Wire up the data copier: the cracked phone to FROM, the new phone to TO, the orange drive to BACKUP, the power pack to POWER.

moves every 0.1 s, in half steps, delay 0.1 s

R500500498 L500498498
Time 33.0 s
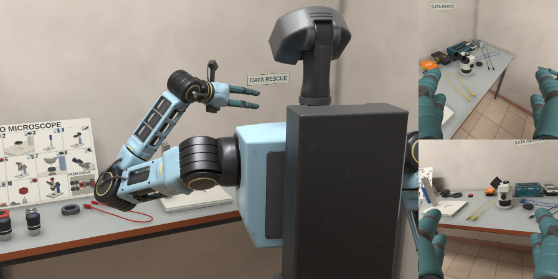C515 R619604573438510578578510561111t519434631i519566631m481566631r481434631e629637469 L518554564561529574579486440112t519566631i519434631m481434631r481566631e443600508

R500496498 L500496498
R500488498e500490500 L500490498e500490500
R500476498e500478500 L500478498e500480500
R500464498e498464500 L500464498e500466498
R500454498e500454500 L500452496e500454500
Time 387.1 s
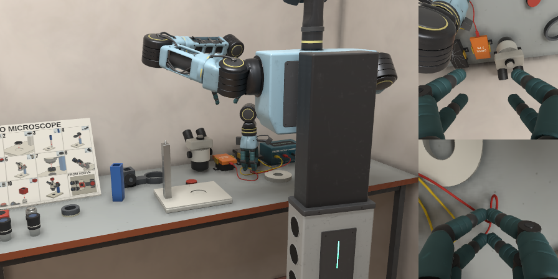C515 R540638668504600499466500406000t519492631i519504631m481504632r481492631e613577649 L514570672490591541403500477055t519536631i519465631m481465631r481535631e460520603

R525442490505516512500
R519448491503512510500
R515460493503510508500
R508476497
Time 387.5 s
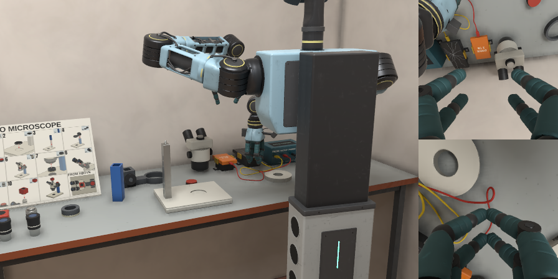C515 R543629667498600501458500409000t519492631i519504631m481504632r481492631e620577651 L515570672490591541403500477055t519536631i519465631m481465631r481535631e459520603

R506488498t500504498i500495497m500495497r500507497
hold
Rt500503498i500495497m500495497r500506497
Rt500503499
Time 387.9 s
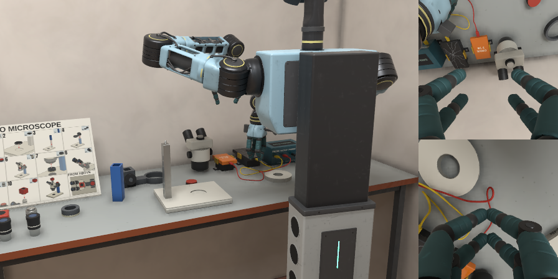C515 R544627667497600502456500410000t519492631i519505631m481505631r481493631e621577652 L515570672490591541403500477055t519536631i519465631m481465631r481535631e459520603

hold
R506494500500504502500t500497501i500501500m500501500r500500501
R511488507502512504500t500475506i500525506m500525506r500476506
R521478516505522508500t500453503i500553503m500552503r500450503
R530470525507532511500t500449498i500558498m500557498r500444498
R536464529509536515500t500465494r500460494
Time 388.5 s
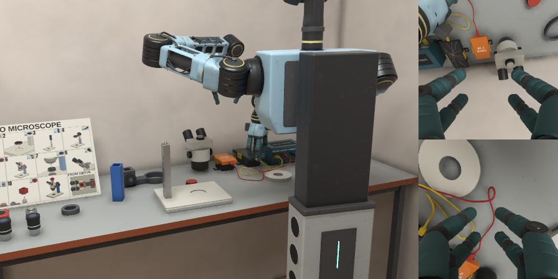C515 R546625668495600503450500414061t519459636i519536637m481536637r481463637e625577652 L514570672490591541403500477055t519536631i519465631m481465631r481535631e459520603

R540460531509540515500t500483496
R540460531511540513500i500508497
R540460531511542513500t500499500i500502499m500502499r500498499
R538460531513542511500
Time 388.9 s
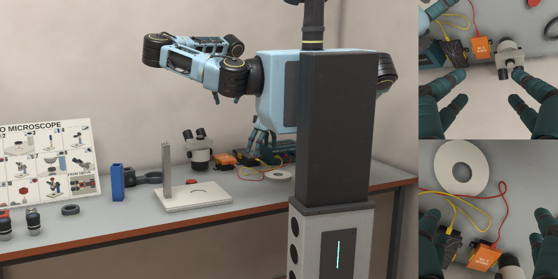C515 R552618674488599512430500429111t519433631i519566631m481566631r481434631e633578652 L515570672490591541403500477055t519536631i519465631m481465631r481535631e459520603

R538460531513542511500
R538460531515540511500
R538460531515540509500
R538460531515540509500
